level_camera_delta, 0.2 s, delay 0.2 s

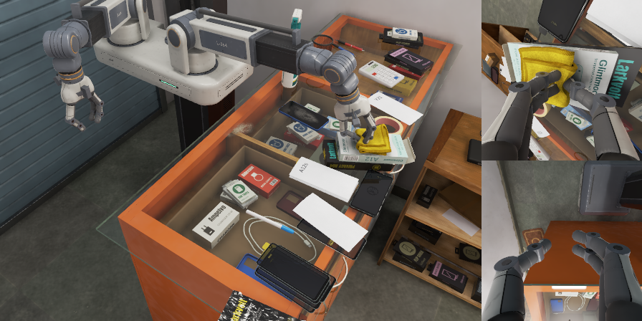R -435 725 891, 0 100 0, 50 0 87, 30, tips 0 -24 145, 12 23 146, -12 23 146. L 352 742 850, 42 91 -3, -90 42 7, 2, tips 0 10 146, 12 -8 147, -12 -10 147. Camera 825, 1 70 71, 100 -1 0

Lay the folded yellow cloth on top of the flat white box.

R500500500500500500499t500501500i500499500m500500500 L500500500500500494513t500508499i500492499m500493499
